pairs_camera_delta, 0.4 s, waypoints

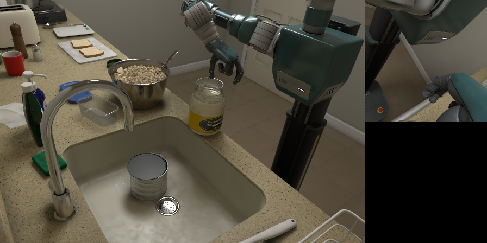R 142 -152 1038, -4 83 56, 93 24 -29, 67, tips 15 6 125, 24 88 125, 6 88 125, -10 40 66, -21 39 59. Camera 824, 7 -82 -56

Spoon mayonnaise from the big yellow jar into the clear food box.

position x=+2 y=-4 z=+7 rotation rx=+1.0 ry=-9.4 rz=-5.1 grip=+1 thumb thumb_x=-1 thumb_y=+0 thumb_z=+0 index index_x=+0 index_y=+0 index_z=+0 middle middle_x=+0 middle_y=+0 middle_z=+0 ring ring_x=+0 ring_y=+0 ring_z=+1 little little_x=+0 little_y=+0 little_z=+0
